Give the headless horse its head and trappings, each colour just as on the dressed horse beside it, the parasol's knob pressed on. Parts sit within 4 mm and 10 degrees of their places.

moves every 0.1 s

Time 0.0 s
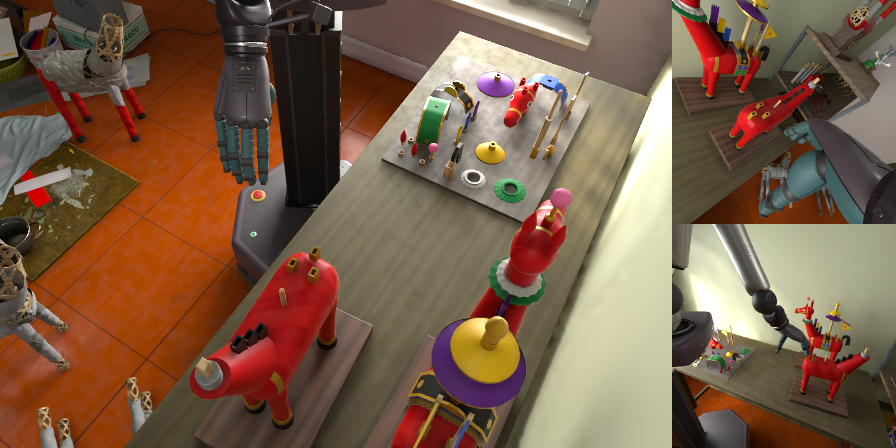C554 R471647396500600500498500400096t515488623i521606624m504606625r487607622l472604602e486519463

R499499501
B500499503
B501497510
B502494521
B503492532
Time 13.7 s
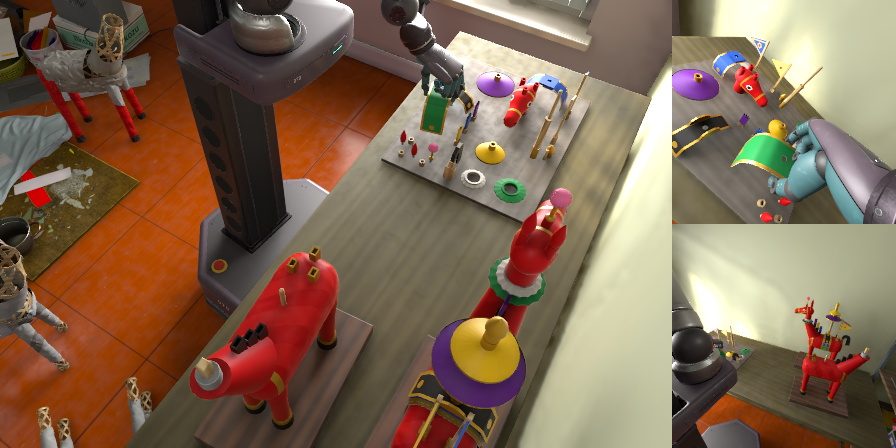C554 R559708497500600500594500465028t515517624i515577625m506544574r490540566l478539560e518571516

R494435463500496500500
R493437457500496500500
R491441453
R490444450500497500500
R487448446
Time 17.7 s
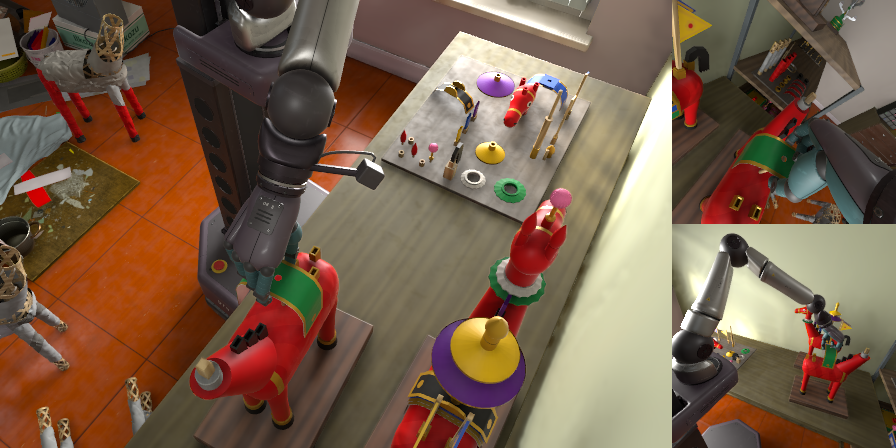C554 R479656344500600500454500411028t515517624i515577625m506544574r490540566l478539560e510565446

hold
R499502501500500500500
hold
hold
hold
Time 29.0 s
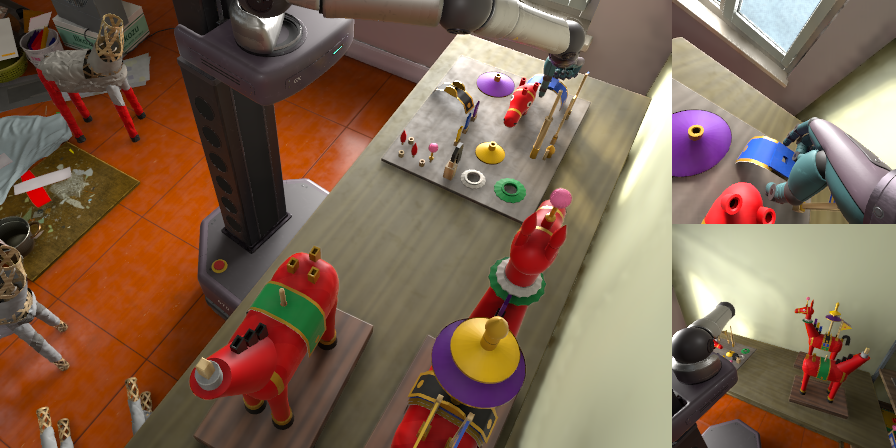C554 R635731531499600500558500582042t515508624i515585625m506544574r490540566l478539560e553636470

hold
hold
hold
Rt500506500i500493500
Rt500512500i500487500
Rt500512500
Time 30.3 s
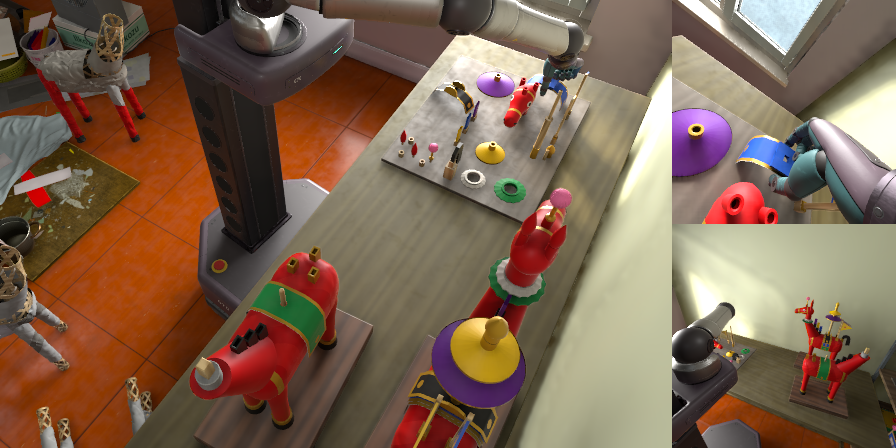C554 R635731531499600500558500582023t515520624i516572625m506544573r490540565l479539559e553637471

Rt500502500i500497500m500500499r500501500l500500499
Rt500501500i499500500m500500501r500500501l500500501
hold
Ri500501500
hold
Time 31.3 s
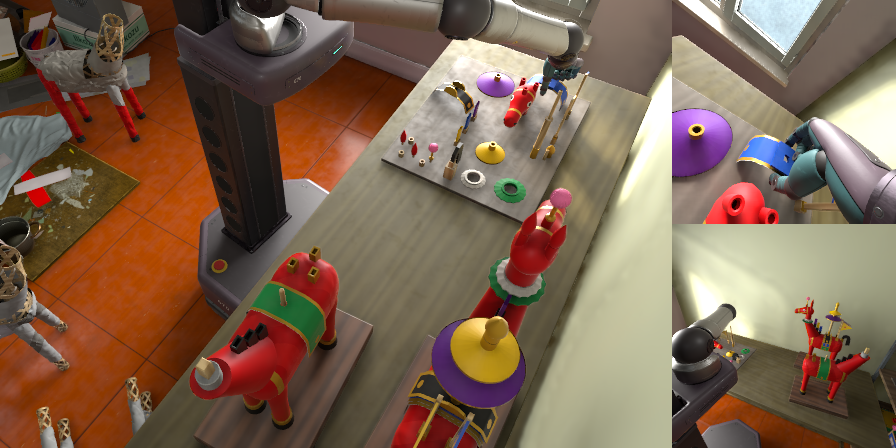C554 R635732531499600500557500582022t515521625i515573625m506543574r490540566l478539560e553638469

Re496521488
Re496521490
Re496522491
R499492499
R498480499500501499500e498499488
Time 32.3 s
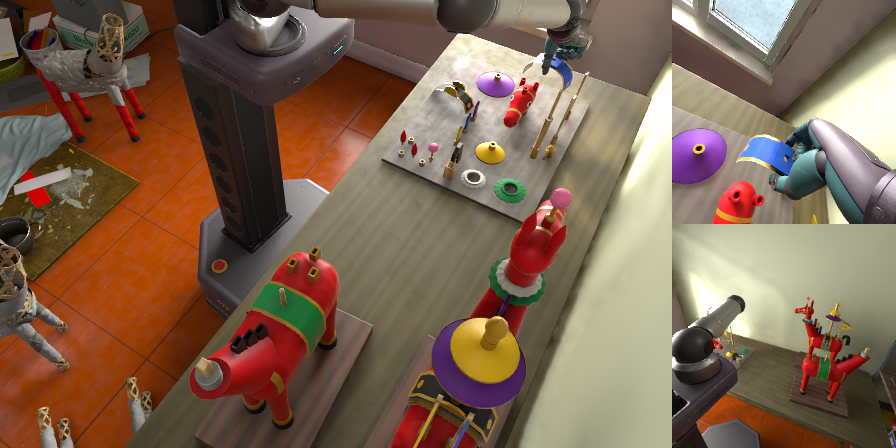C554 R631713528501600500569500572022t515521625i515573625m506543574r490540566l478539560e550626456

R462454475500527501500
R459458471501528501500
R457462469501529501500
R456464467501529501500
R455466465500530501500
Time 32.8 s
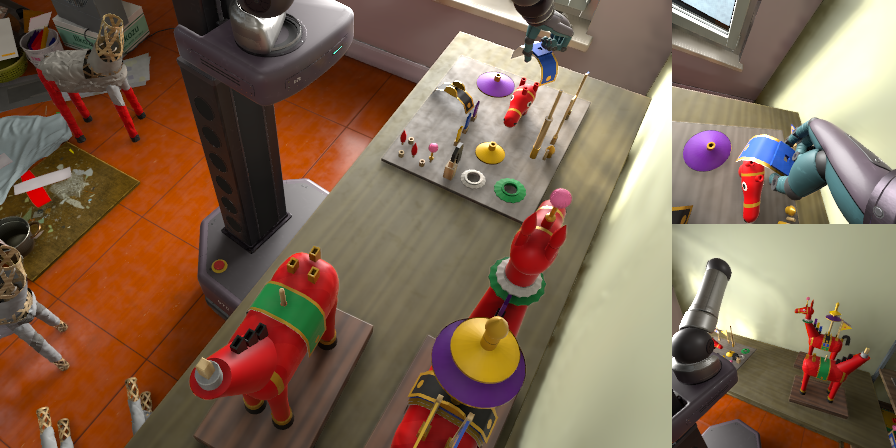C554 R614696516500600500592500539022t515521625i515573625m506543574r490540566l478539560e538584468

R455467463500530500500
R455467461500530500500
R455467460500530500500
R454469459500529500500
R452473458500529500500
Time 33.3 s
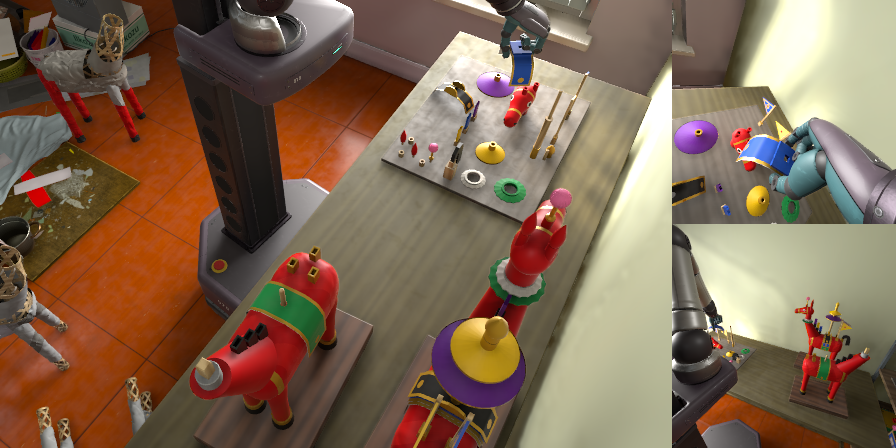C554 R596684500500600501600500499022t515521625i515573625m506543574r490540566l478539560e517563496

R451475457500529500500
R450477456499529500500
R450477454499529500500
R449478453499529501500
R449479451499529501500e459484501
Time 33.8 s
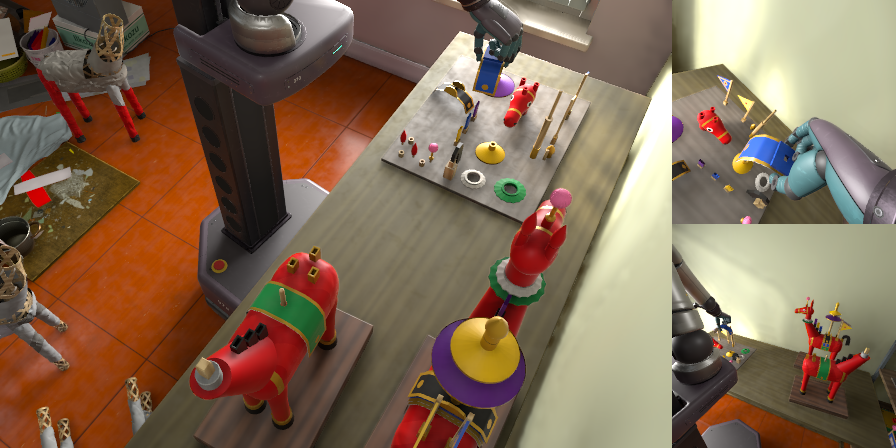C554 R579675484501600501593499464022t515521625i515573625m506543574r490540566l478539560e498555506

R448480449499528501500e460485493
R448481447499528501500
R447481444499528501500
R446481442499529501500
R446481441499528501500
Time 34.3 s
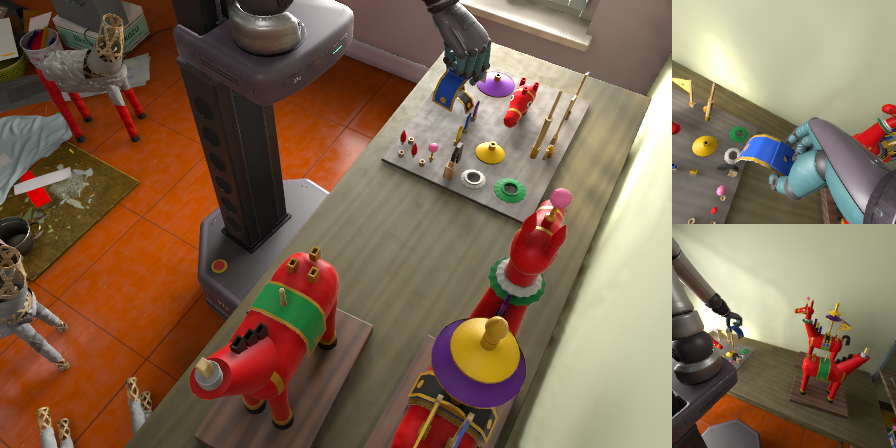C554 R556667461501600501570500429022t515521625i515573625m506543574r490540566l478539560e482549501

R446482440499528501500e457487452
R446483438499527501500
R447484436499526501500e449495429
R448484435499526500500e448501436
R449484434499525500500e453504457
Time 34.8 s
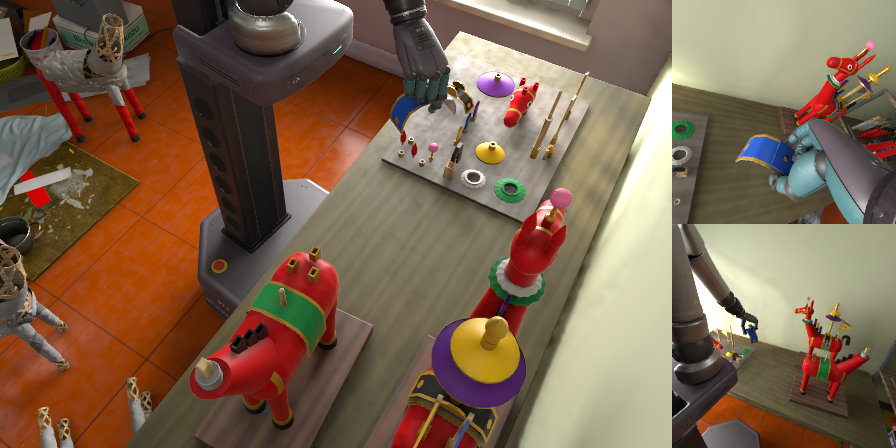C554 R536661437501600501540501408022t515521625i515573625m506543574r490540566l478539560e463546477

R449484434498524500500e465504484
R450485433498523501500e480502505
R451486432498523501500
R452488432499522501500
R455490436499520501500
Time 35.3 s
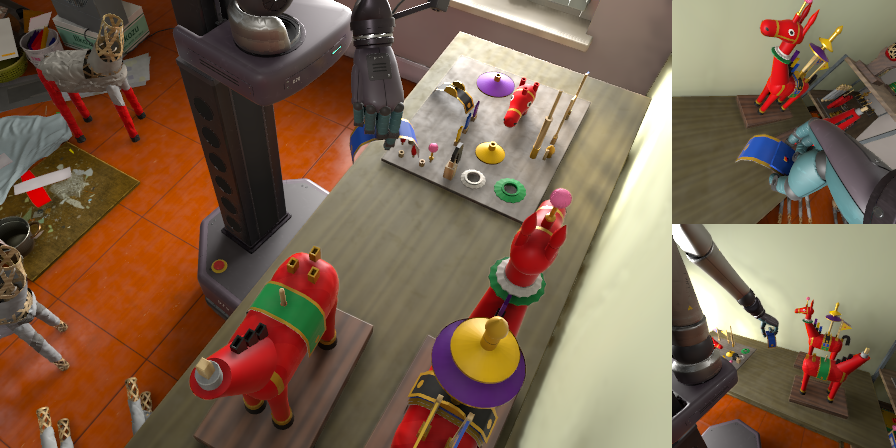C554 R516656410501600500509500400022t515521625i515573625m506543574r490540566l478539560e455546475

R461492444500517501500
R466492451499515500500
R470492454499513500500
R470494452498513500500e574506509
R469496449499513500500e569510492
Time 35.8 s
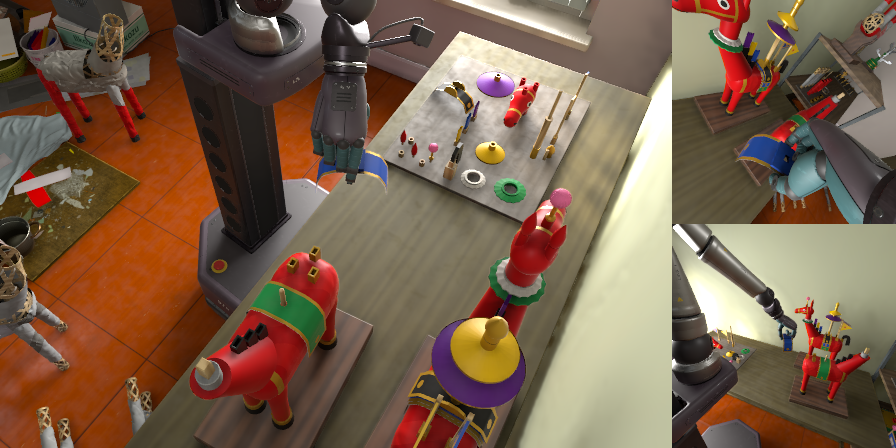C554 R504653393501600500491500400022t515521625i515573625m506543574r490540566l478539560e476546484

R467498443499515500500e564513476
R463499437499516500500e553516460
R460501431500517500500
R459504428500518500500
R460509429500517500500
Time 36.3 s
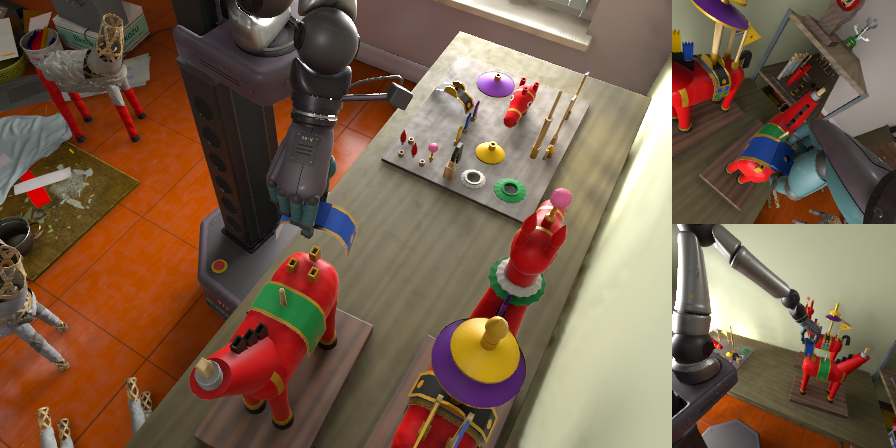C554 R489653365500600500468500405022t515521625i515573625m506543574r490540566l478539560e497552469

R463516431500516500500
R469523442499512500500
R477528457499509499500
R486526474
hold
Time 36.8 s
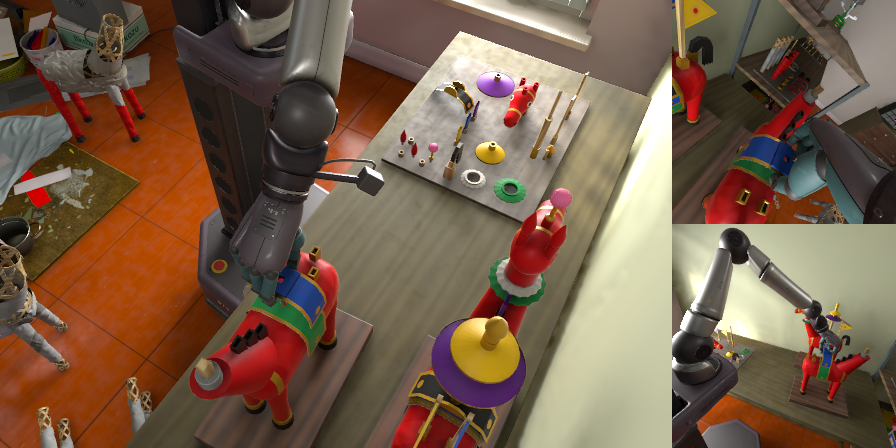C554 R480661346501600500455500411022t515521625i515573625m506543574r490540566l478539560e503562446

R497507496
hold
hold
R499500501
hold
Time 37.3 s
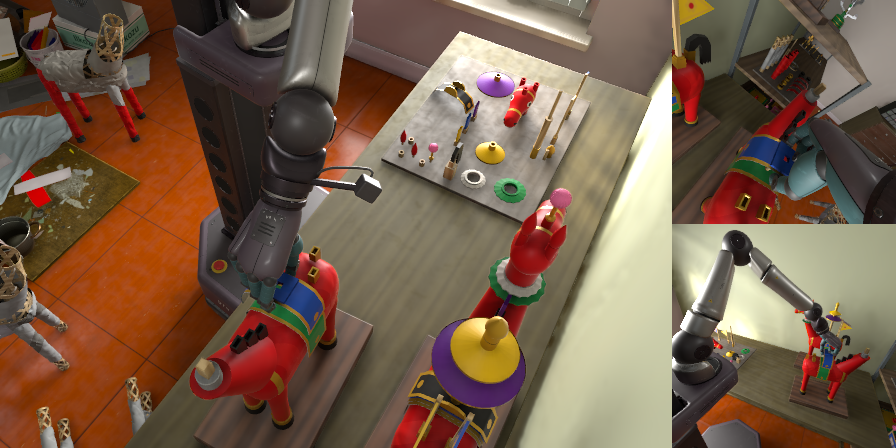C554 R479663345501600499454500411022t515521625i515573625m506543574r490540566l478539560e504563444

hold
hold
R500500501
hold
hold
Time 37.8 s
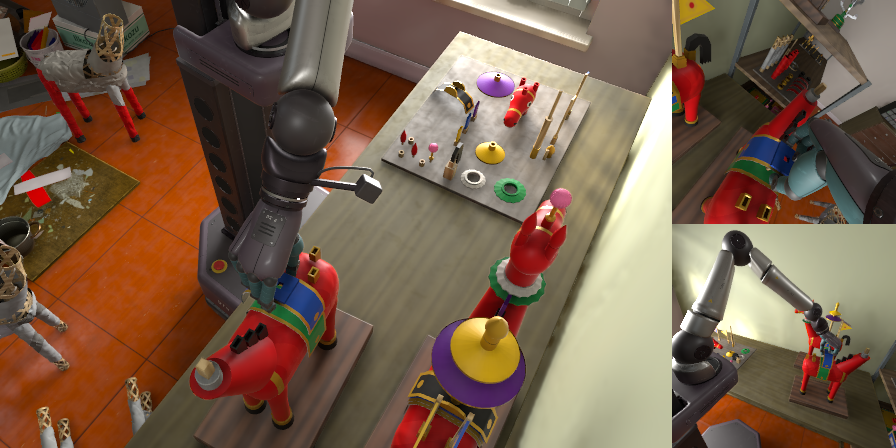C554 R480663345501600499454500411022t515521625i515573625m506543574r490540566l478539560e504563444

hold
hold
R499501502501500501500
R500502503501500502500
R501504503502500503500
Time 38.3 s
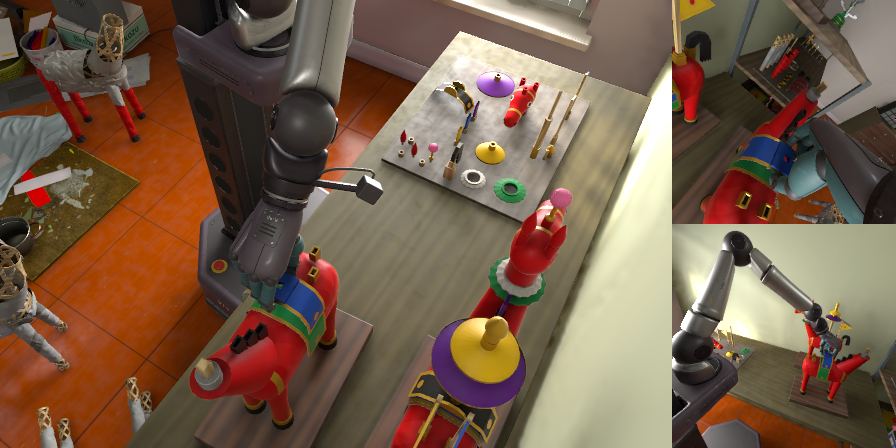C554 R480664345500600500454500411022t515521625i515573625m506543574r490540566l478539560e504564444

R501505503501500503500
R500507502
R499508501
R499508501
R499507501
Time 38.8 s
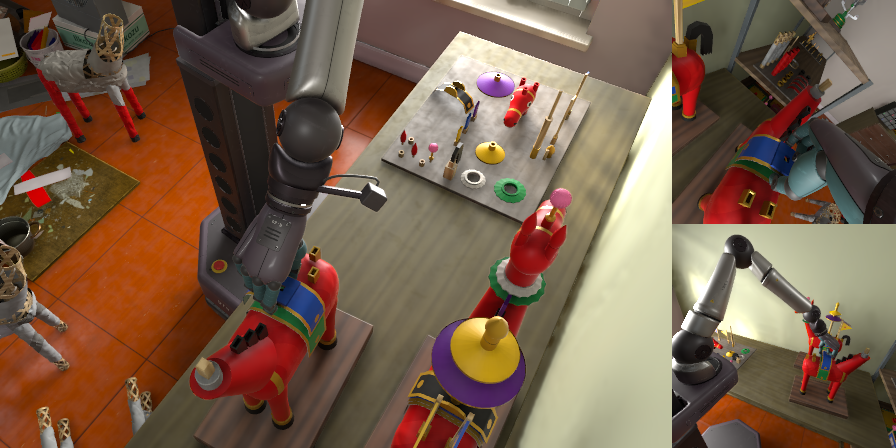C554 R480667346497600501454499411022t515521625i515573625m506543574r490540566l478539560e507565443

R499505501
hold
hold
hold
hold
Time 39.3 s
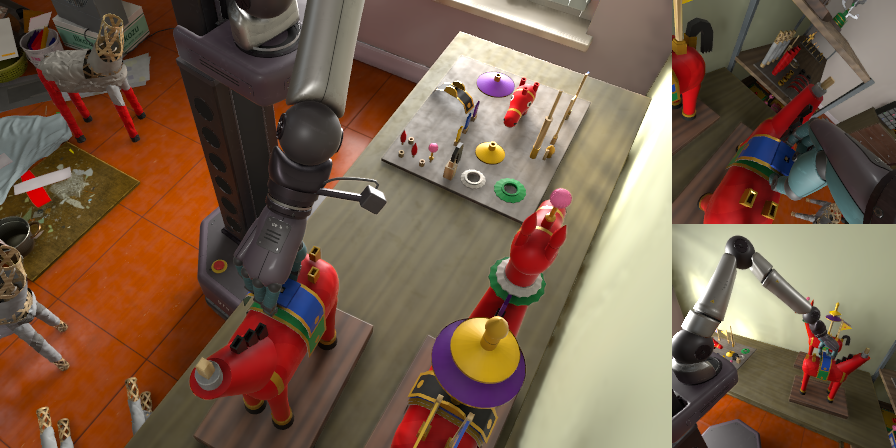C554 R480668346497600501454499411022t515521625i515573625m506543574r490540566l478539560e507566442

R498504502
R497509503
R496509503
hold
hold
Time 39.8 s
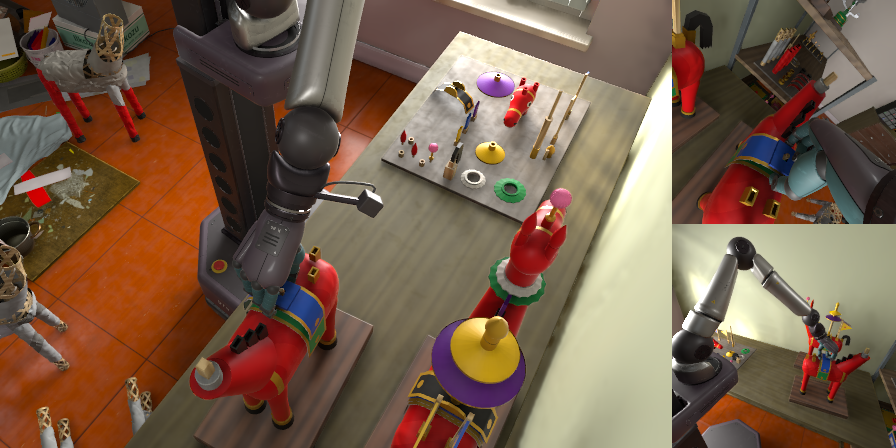C554 R479670346497600501454499411022t515521625i515573625m506543574r490540566l478539560e507567441

hold
hold
hold
Rt500494500i500506500
Rt500492500i500507500
hold
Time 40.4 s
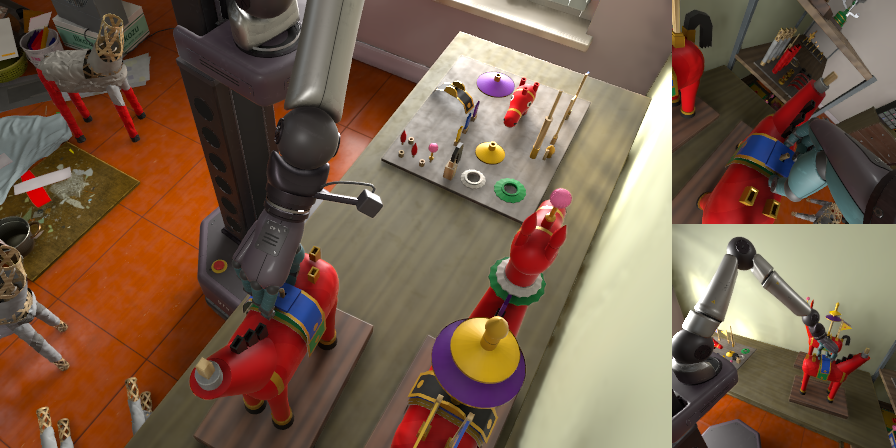C554 R479670346497600501454499411029t515517625i515577625m506543574r490540566l478539560e507567441

hold
Ri500501500
hold
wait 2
R500491501
R500483501
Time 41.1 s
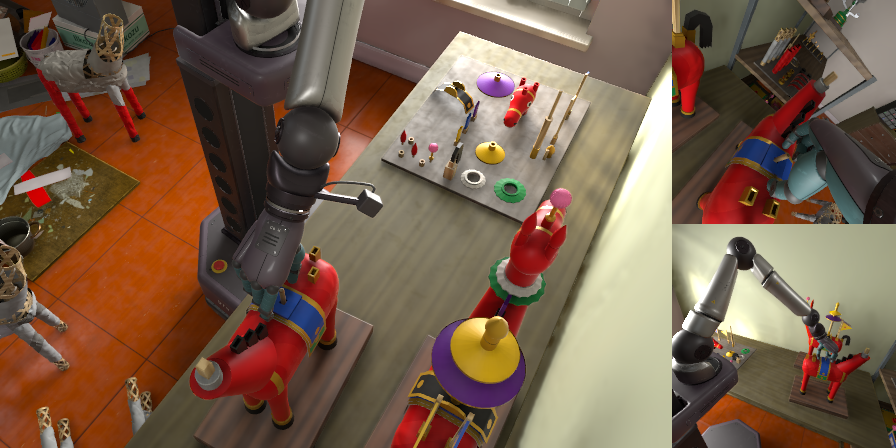C554 R479670346497600501454499411034t515513625i515580625m506543574r490540566l478539560e507567441

R500477501
R499477501
R499483500
hold
hold
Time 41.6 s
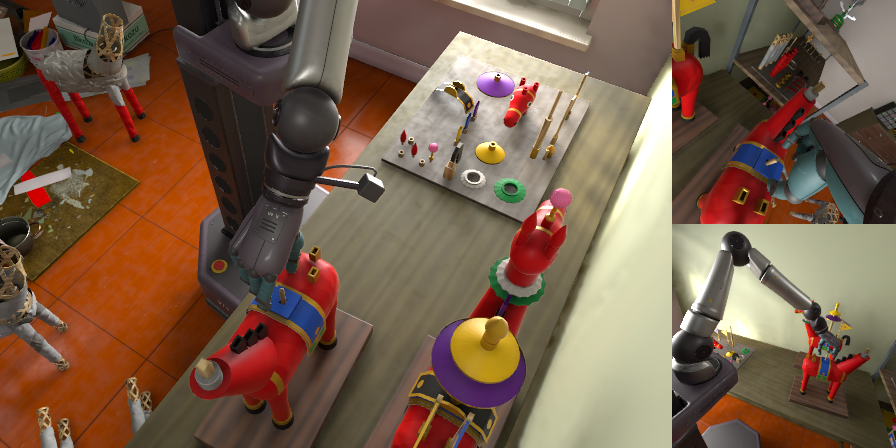C554 R479663346497600501454499411034t515513625i515580625m506543574r490540566l478539560e506564445

hold
hold
R504488505500499500500t500506500i500494500
R510478511500497500500t500512500i500488500
R524475524500492500500t500512500i500488500
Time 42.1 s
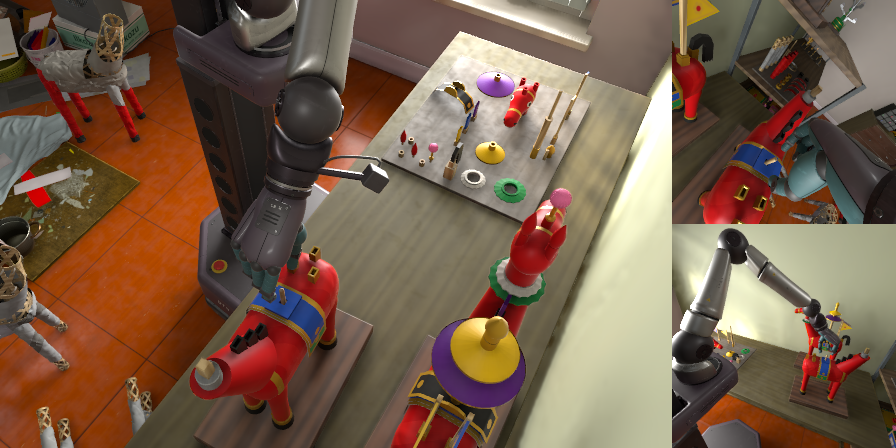C554 R480660347497600501455499411026t515518625i515574625m506543574r490540566l478539560e505562447

R536482535500486500500t500511500i500488500
R546493544500481500500t500509500i500495500
R551503548500477500500t500504500i500495500
R551511549500476500500t500500499i500498500
R551517549501475499500t500505498i501492498m500500499r500500499l501500499
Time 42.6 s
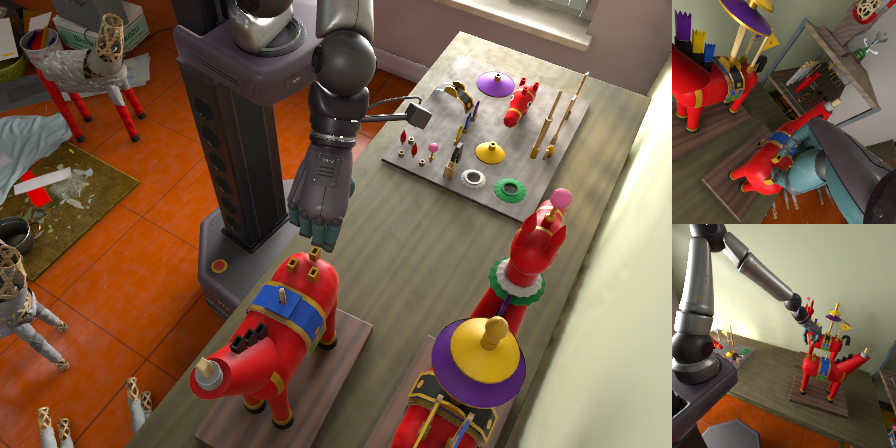C554 R499658365497600499482499402009t515530624i515563626m506543574r490540566l478539560e502555463

R551520549501475499500t499500500i500499500m500501500r500500499
R550522549501475499500t500506499i501494498m500500499
R550523548500475499500t501510497i501491497m500500497r500500497l500500497
R549525548500474499500t501514496i502487496
R549526547500474499500t501508498i501492498m500500497r500500497
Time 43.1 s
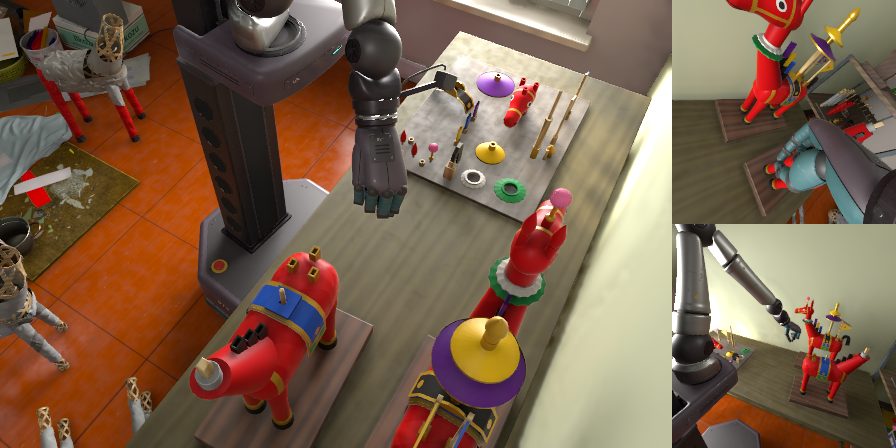C554 R519667384498600499516499401000t516540621i517552622m506544571r490540563l479539557e499552470

R548528547501475499500t499492503i498510503m500500502r500500502l500500502
R548528546501475499500r500500502l500500502
R548529546501475499500
R548530546500475499500m500500502r500500502l500500501
R547531546500475499500m500500501
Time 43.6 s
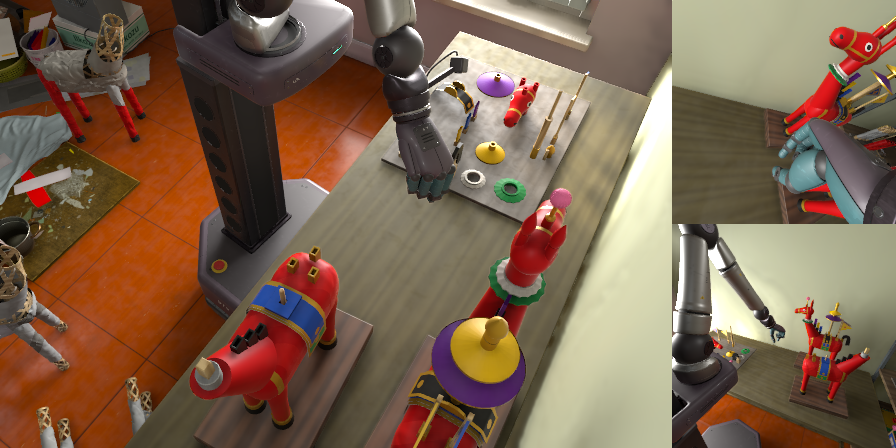C554 R537677400498600499546500411006t515532624i515561625m506544574r490540565l479539559e502554469

R547532546501475499500
R547532546501474499500
R547533545501474499500
R546534544501475499500
R546535544501475499500
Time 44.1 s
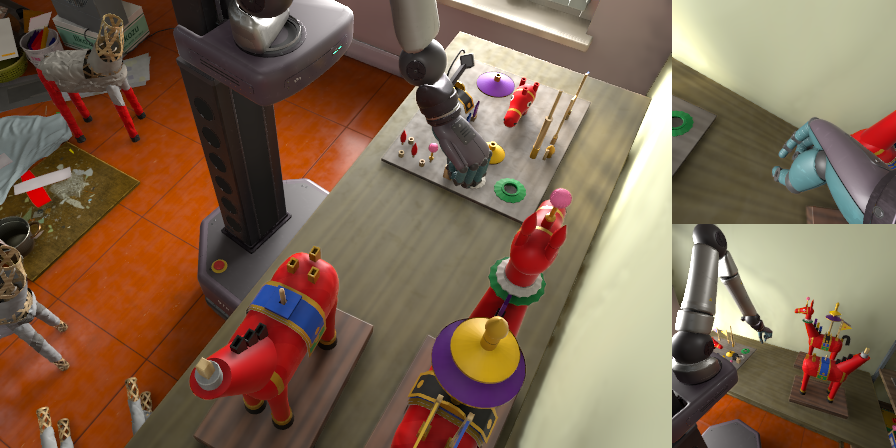C554 R556690418499600499574500432006t515532625i515562625m506544574r490540566l478539559e512560466

R545536544501475499500
R545537543501475499500
R544538543501475499500e536532494
R543540542501475499500e536535494
R542541541500475499500e535538493
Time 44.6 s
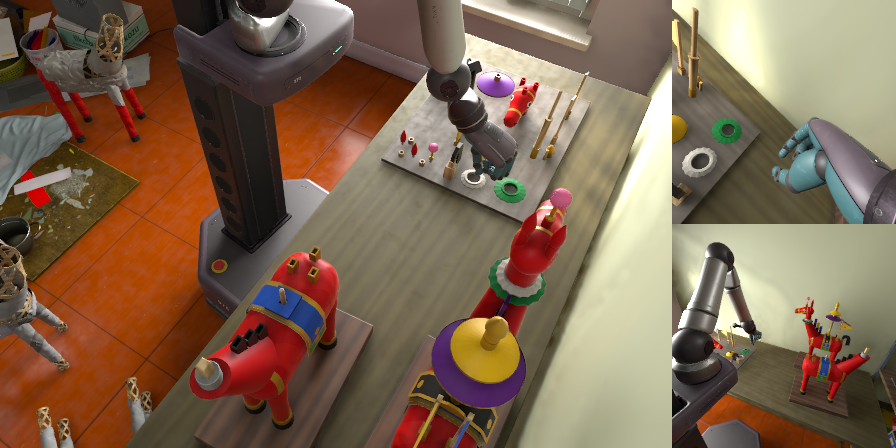C554 R576707436500600500593500464006t515532625i515562625m506544574r490540566l478539559e526571463

R541544540500475499500e533541489
R539546538501475499500e531544487
R536549535501477499500e531549487
R531551530501480499500
R523548522500486500500
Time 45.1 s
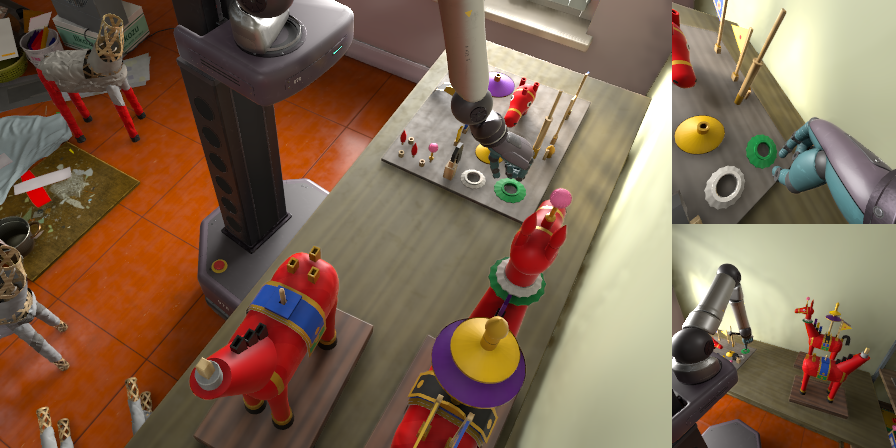C554 R592726450500600500600500496006t515532625i515562625m506544574r490540566l478539559e538589458

R514542515500491500500
R507527508
R502514504
hold
hold
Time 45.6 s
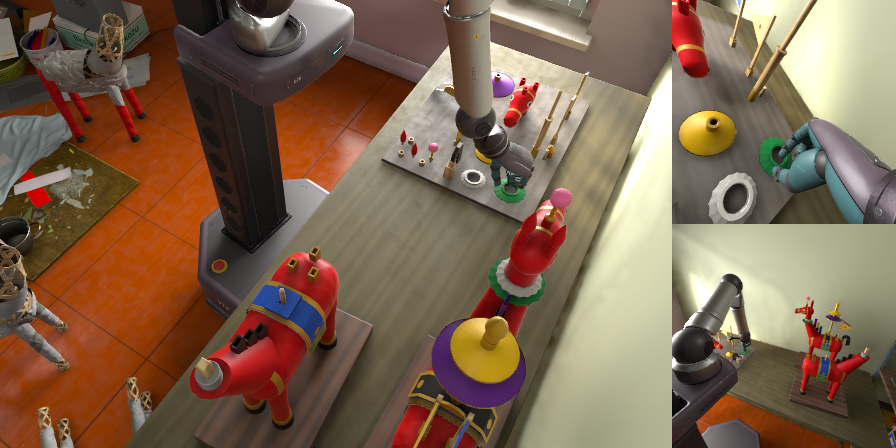C554 R594735453500600500600500501006t515532625i515562625m506544574r490540566l478539559e544599458

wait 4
R499499499
hold
hold
R499499499
hold
hold
R498505499500500499500
R498511499
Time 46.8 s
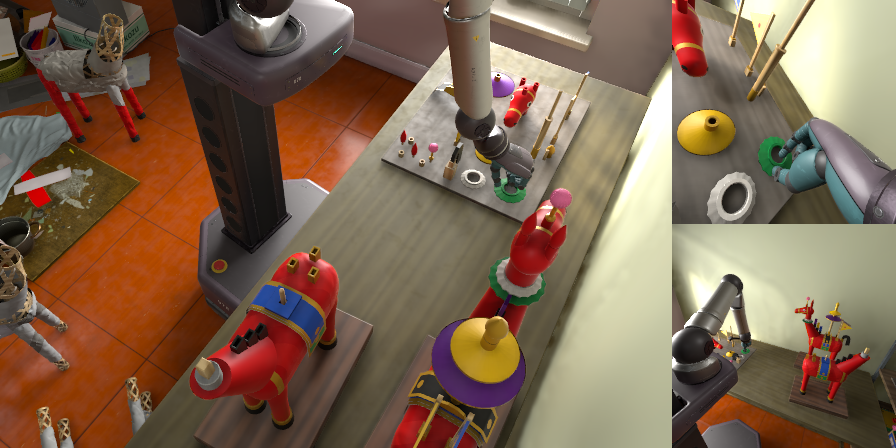C554 R594736453500600500600500501006t515532625i515562625m506544574r490540566l478539559e544600457

R498514499
R499513499
hold
R498504500
hold
hold
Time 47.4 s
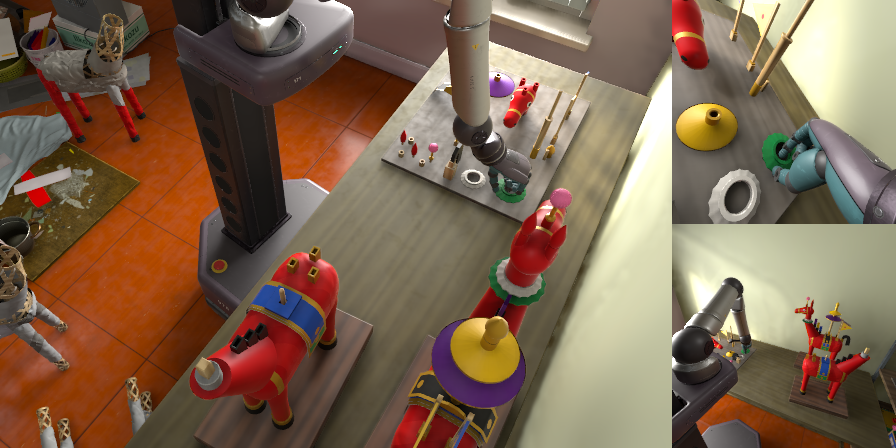C554 R594740452500600500600500501006t515532624i515562625m506544574r490540566l478539559e545603457

R499503500
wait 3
Rt500505500i500496500
hold
Rt500506500i501495500
Rt500507499i501495500
Rt500508499i500495500
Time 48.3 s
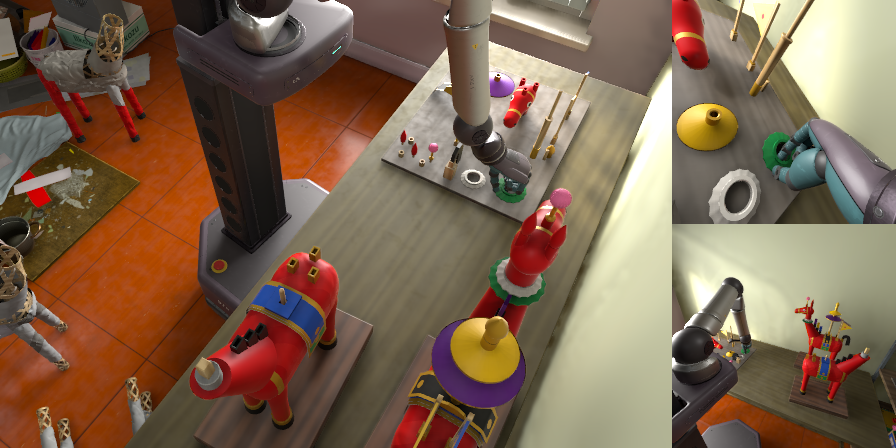C554 R594740452500600500600500501003t515533625i516557626m506544574r490540566l478539559e545603457

Rt500508499i500500499
Rt500509499i500500499
Ri500499500
Rt501509497i501493499m500500499r500500499
Rt501513496i502488497m500500497r500500497l501500498
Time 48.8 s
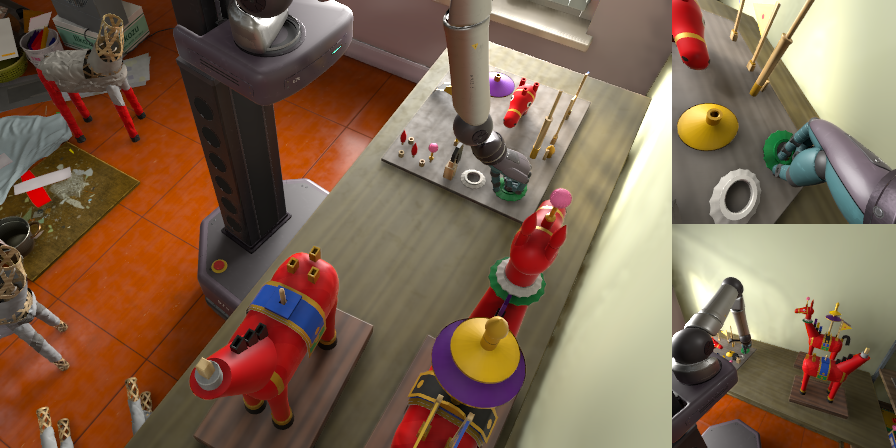C554 R594739453500600500600500501002t515534626i516557626m506544574r490540566l478539559e545603457

Rt501515495i502487496
Rm500500497r500500497l501500497
Rm500500497r500500497
Rm500500497r500500497l500500498
Rm500500497r500500497l500500498
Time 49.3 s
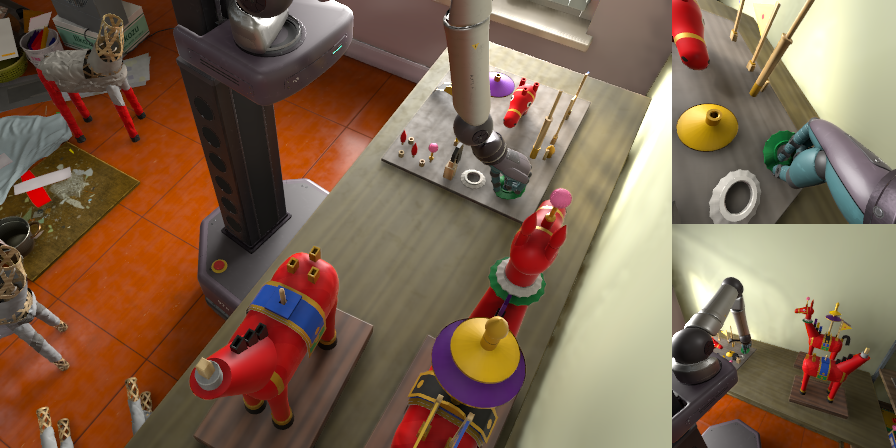C554 R594740453500600500600500501000t514534626i516554626m506544569r490540561l479539556e545603457

hold
R499502499i502490496m500500497r500500497l500501498
R498494499t502514496i502492497m500500497l500501498
R497482498t501513496i501492497m500500497r500501498
R492466493500501499500i501493498m500501498l500501499
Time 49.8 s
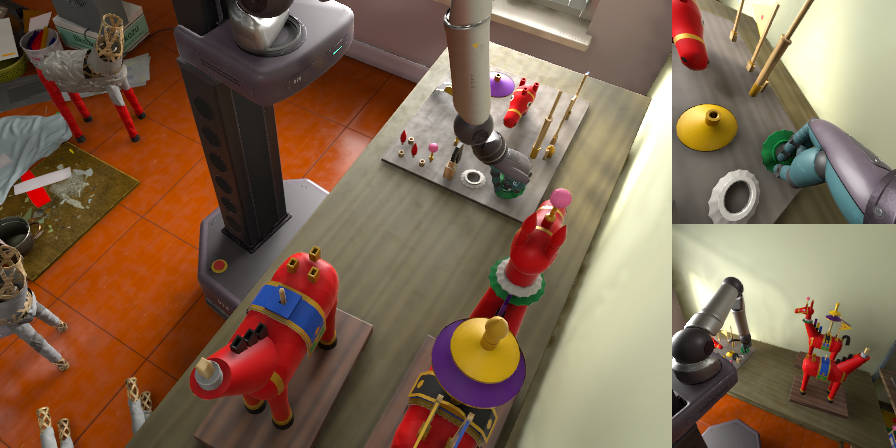C554 R594738452500600500600500501000t514536625i517554626m506544565r491540558l479540553e545602457

R486453487500504500500t502509497i500494498r499502500
R478447478500507500500m500500501
R471446470500511501500t501504499l500500501
R465447464500513501500
R461449461501515502500
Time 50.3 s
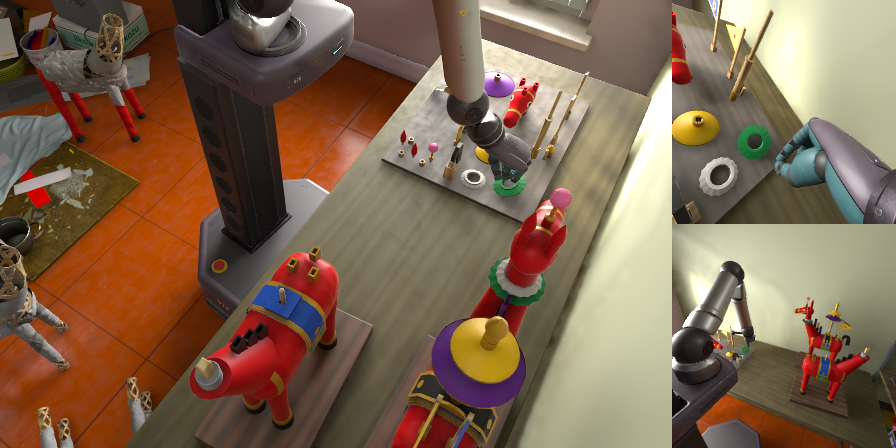C554 R586719444500600500600500491000t514540624i517551625m506544565r490542558l478541553e534584454

R459452460501515502500
R458454458501515502500m500500501
R458456457500515502500t501503499i500497499r500500501l501499501
R457457456500515502500m500500502r500500502
R457458456501515502500
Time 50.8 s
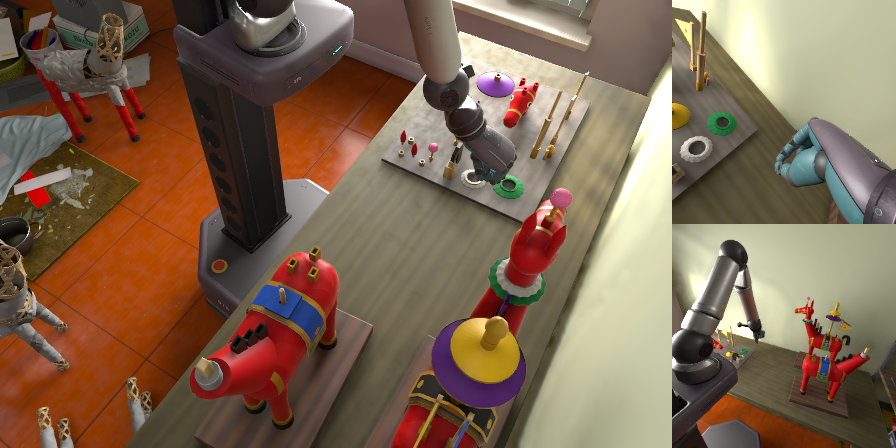C554 R570701427498600501596502470000t514540624i517552625m506544566r490541559l479540554e514567449

R456459455501515502500l500500501
R455460455501515502500m500500501
R455460454501515502500t501503499i501498499
R455462455501515502500
R456462455501515502500
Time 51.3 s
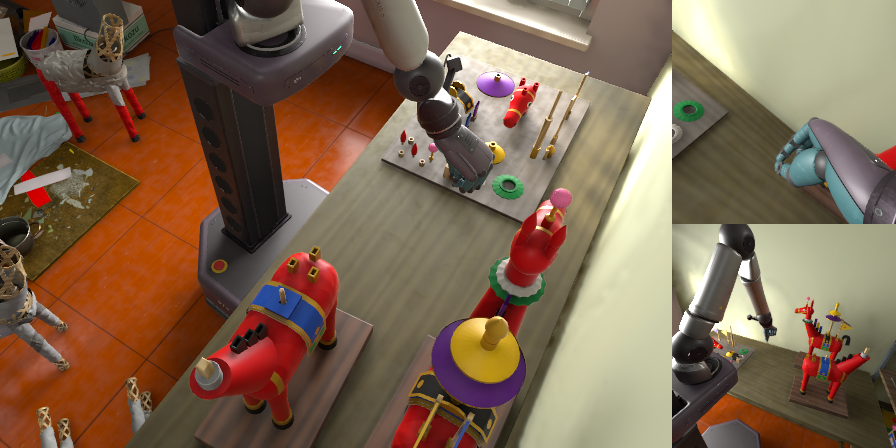C554 R553685410496600503587505451000t514540624i517552625m506544568r490542560l478540555e488558442

R456463454500515502500
R455463453501516501500
R454463453501516501500e439498499
R453463453501516501500
R453464453501515501500
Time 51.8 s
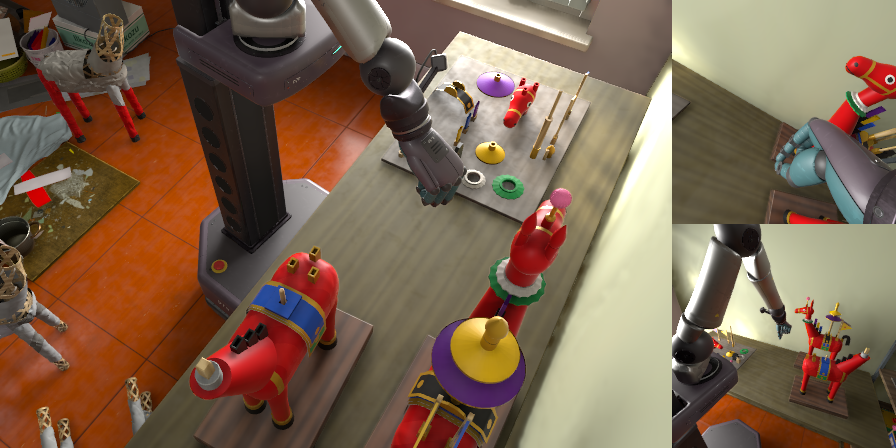C554 R537672393495600505576507436000t514541624i517552625m506544568r490542560l478540555e463556440

R453465453501515501500
R453465453501515501500
R453466452501515501500
R453466452502516501500
R453467453502516501500e481503502
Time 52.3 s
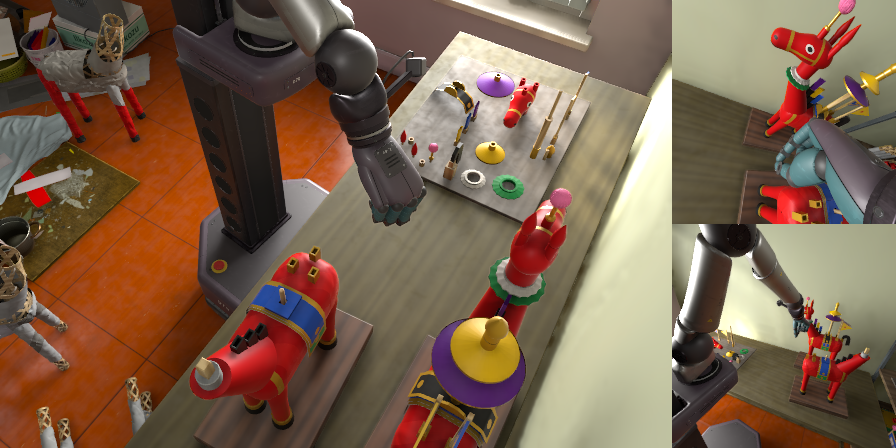C554 R517657372495600508560510420000t514541624i517552625m506544568r490542560l478540555e450556443

R452467452502516502500e484504500
R452468452501515502500
R452469452501515501500
R452470452501515501500
R451471452502516501500i500497499
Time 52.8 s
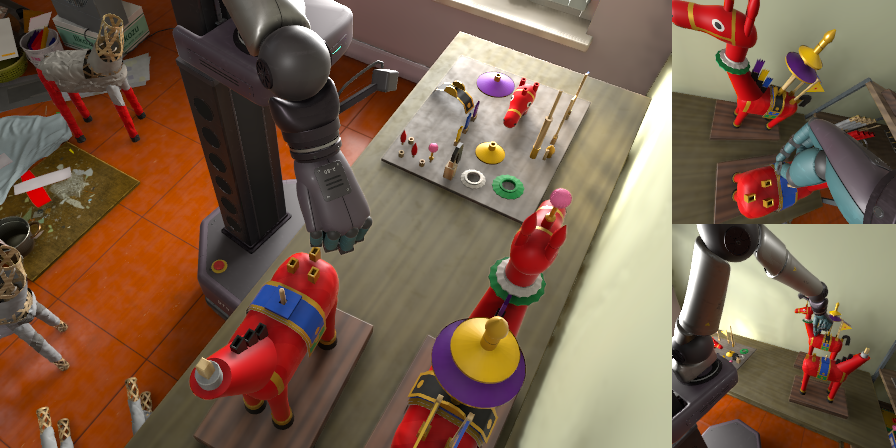C554 R499645353495599512541513410000t514541624i517552625m506544568r490542560l478540555e445558442

R451471451502515501500e493512483
R451473451502515501500e493515479
R451474451501515501500e493517476
R450477451501516501500
R450480450501516501500
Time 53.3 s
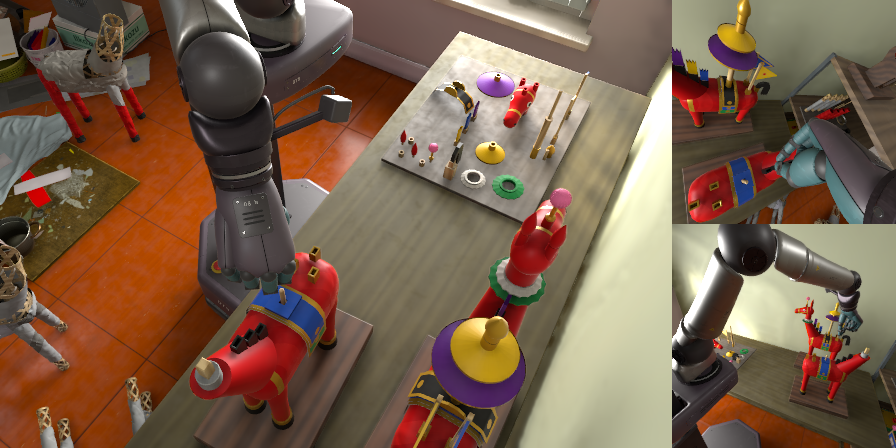C554 R480634333497599515521515404000t514541624i517552625m506544568r490542560l478540555e442564434

R450487450501514501500
R452495452501513500500
R461507461501509500500
R472517473500506500500
R484517486
